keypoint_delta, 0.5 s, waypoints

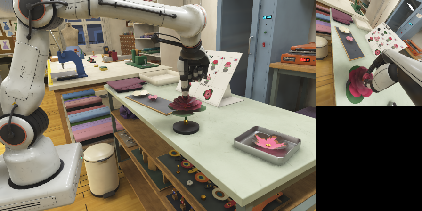R 96 233 793, -7 100 3, 29 -1 96, 8, tips 20 45 177, 22 86 178, 10 62 95, -14 58 85, -30 57 77. Base. Camera 398, -2 34 94, 100 6 0

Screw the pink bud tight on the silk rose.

R495502500498499515514501485t504511497i501492498m499502494r499503494l499502495 B500500500
